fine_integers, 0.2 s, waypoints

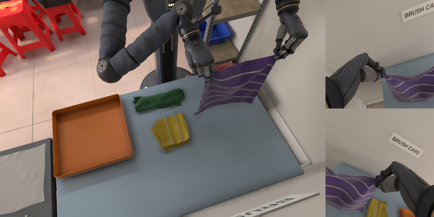R 498 -20 318, 37 19 -91, 93 -7 37, 0, tips 16 39 125, 25 49 125, 5 48 126, -10 43 56, -22 42 51. L 496 234 334, 37 -32 -87, -93 -13 -35, 0, tips 15 -42 125, 25 -50 126, 7 -47 126, -10 -43 56, -22 -42 51. Base. Camera 829 -262 847, -44 10 -89, 28 96 -3
49791,-1962,31766,21201,20541,6255,0,1570,3935,12521,2533,4906,12537,541,4849,12604,-1018,4302,5592,-2204,4186,5106,49575,23386,33352,-22105,20575,-7923,0,1528,-4200,12542,2460,-5014,12571,717,-4707,12560,-1013,-4281,5563,-2184,-4181,5086,0,0,0

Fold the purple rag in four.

49790,-1935,31790,21199,20543,6256,45,1663,5702,11877,2161,4045,12199,511,4026,12165,-1073,4263,5572,-2155,4158,5162,49574,23363,33373,-22103,20577,-7922,0,1603,-6013,11906,2102,-4007,12169,536,-3927,12131,-1031,-4304,5524,-2145,-4180,5092,0,-1,-3
